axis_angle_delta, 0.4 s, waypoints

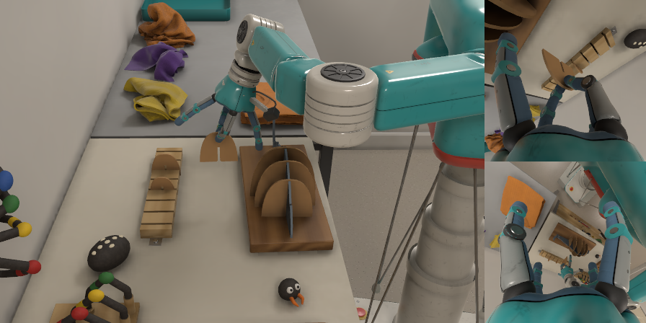R 248 -80 440, 0 0 -100, 0 100 0, 126, tips 0 -73 123, 72 0 123, 0 72 123, -72 0 123. L 536 203 154, 34 7 -94, -22 98 -1, 0, tips 0 6 122, 83 0 118, 0 -5 122, -84 0 118. Camera 333 1101 682, 15 -83 -54, -98 -18 1

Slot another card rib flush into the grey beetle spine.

right position: 0.0 0.0 0.0; rotation: 0.21 -0.96 -0.20 0.1
left position: -7.3 -6.7 2.3; rotation: -0.33 0.31 0.89 0.8; gripper: 0.0; thumb: 0.0 -2.0 -1.4; index: -0.7 0.0 0.4; middle: 0.0 2.8 -2.3; ring: 0.8 0.0 0.4
